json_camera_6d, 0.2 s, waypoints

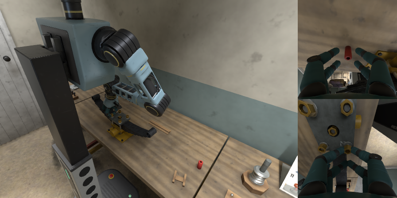R -245 87 964, -20 73 65, -66 39 -64, 10, tips 19 -12 130, 19 14 130, -19 6 127, -19 -4 127. L -289 67 1158, -17 94 29, 85 29 -44, 36, tips 19 26 131, 19 -26 131, -19 -26 131, -19 25 131. Base. Camera 740, 2 -85 -52
{"right": {"position": [-0.245, 0.087, 0.964], "rotation": [0.721, 0.559, -0.410, -0.663, 0.386, -0.641], "gripper": 0.010, "thumb": [0.019, -0.012, 0.130], "index": [0.019, 0.014, 0.130], "middle": [-0.019, 0.006, 0.127], "ring": [-0.019, -0.004, 0.127]}, "left": {"position": [-0.289, 0.067, 1.158], "rotation": [0.495, -0.167, 0.853, 0.851, 0.290, -0.438], "gripper": 0.036, "thumb": [0.019, 0.026, 0.131], "index": [0.019, -0.026, 0.131], "middle": [-0.019, -0.026, 0.131], "ring": [-0.019, 0.025, 0.131]}, "base": [0.000, 0.000, 0.000]}

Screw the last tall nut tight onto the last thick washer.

{"right": {"position": [-0.243, 0.087, 0.965], "rotation": [0.720, 0.559, -0.411, -0.664, 0.383, -0.642], "gripper": 0.000, "thumb": [0.019, 0.000, 0.125], "index": [0.019, -0.008, 0.119], "middle": [-0.019, -0.009, 0.118], "ring": [-0.019, 0.011, 0.118]}, "left": {"position": [-0.289, 0.067, 1.158], "rotation": [0.495, -0.167, 0.853, 0.851, 0.290, -0.438], "gripper": 0.036, "thumb": [0.019, 0.026, 0.131], "index": [0.019, -0.026, 0.131], "middle": [-0.019, -0.026, 0.131], "ring": [-0.019, 0.025, 0.130]}, "base": [0.000, 0.000, 0.000]}
